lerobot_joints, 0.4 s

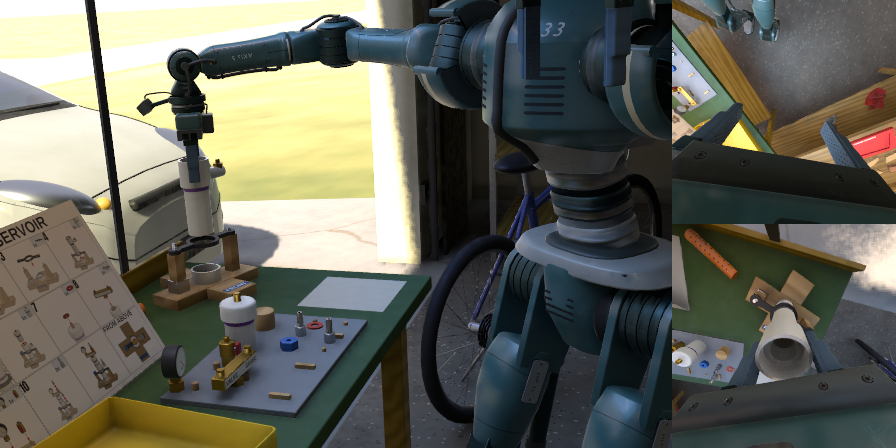R joints 112 81 -118 66 -84 85 6, 399 -631 245, 0 0 -100, -36 -93 0, 59. L joints 144 68 -103 118 -53 112 -124, 300 292 483, 0 0 -100, 0 100 0, 110. Torso joints 463. Base. Camera 932 961 579, -45 -85 -26, -88 48 -6
{"right_j1.pos": 111.7, "right_j2.pos": 80.9, "right_j3.pos": -117.8, "right_j4.pos": 66.4, "right_j5.pos": -84.3, "right_j6.pos": 85.5, "right_j7.pos": 5.7, "right_grip.pos": 54, "left_j1.pos": 144.0, "left_j2.pos": 67.8, "left_j3.pos": -103.0, "left_j4.pos": 118.3, "left_j5.pos": -53.2, "left_j6.pos": 112.4, "left_j7.pos": -124.2, "left_grip.pos": 100, "t1.pos": 463.2, "forward.pos": 0.0, "left.pos": 0.0, "turn_left.pos": 0.0}

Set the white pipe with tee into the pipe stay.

{"right_j1.pos": 110.1, "right_j2.pos": 80.8, "right_j3.pos": -118.1, "right_j4.pos": 66.7, "right_j5.pos": -83.8, "right_j6.pos": 83.7, "right_j7.pos": 6.5, "right_grip.pos": 45, "left_j1.pos": 144.0, "left_j2.pos": 67.8, "left_j3.pos": -103.0, "left_j4.pos": 118.3, "left_j5.pos": -53.2, "left_j6.pos": 112.4, "left_j7.pos": -124.2, "left_grip.pos": 100, "t1.pos": 463.3, "forward.pos": -0.3, "left.pos": 0.0, "turn_left.pos": 0.0}
